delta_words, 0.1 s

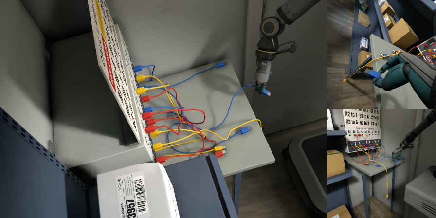R 177 988 664, 1 100 -4, -43 -3 -90, 4, tips 13 28 104, 13 51 105, 6 37 53. Base. Camera 1883, -14 84 53, 99 17 0

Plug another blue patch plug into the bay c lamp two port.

R left 2 up 50 away 7 tipnear 6 cw 13 tipright 12 close 4t501512496i502488496m500500500 B500500500
